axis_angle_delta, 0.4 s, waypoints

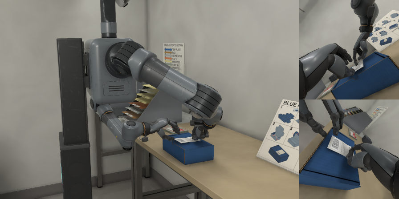R 460 14 869, 3 16 -99, 15 98 16, 0, tips 35 77 94, 30 110 120, 6 40 65, -13 38 59. L 350 58 910, 75 10 -65, -64 -8 -76, 23, tips 17 -27 123, 25 -66 125, 6 -66 124, -14 -66 121. Base. Camera -170 -1299 1344, 28 94 -18, 96 -29 -2

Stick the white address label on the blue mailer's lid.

right position: -0.1 -0.6 0.9; rotation: -0.98 0.18 -0.07 2.0; thumb: 0.0 -0.1 0.0; index: -0.1 -0.5 0.2; middle: 0.0 0.0 0.1; ring: 0.0 0.0 0.0
left position: -0.1 -0.1 2.0; rotation: -0.14 0.99 0.03 17.8; gripper: 2.3; thumb: 0.0 0.1 0.0; index: 0.0 0.0 0.0; middle: 0.0 0.0 0.0; ring: 0.0 0.0 0.0
base: 0.0 0.0 0.0
